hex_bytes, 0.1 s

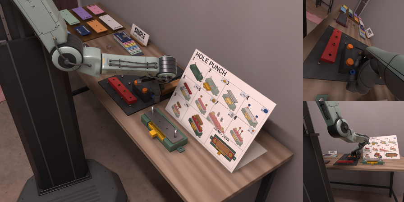R 8 913 1097, 0 100 0, -19 0 98, 18, tips 22 30 129, 23 82 131, 8 53 89, -14 49 80. Base. Camera 921, 0 65 76, 100 0 0

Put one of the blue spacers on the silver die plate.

80080281B800800800D86800800800800800800800800800800800800800800800
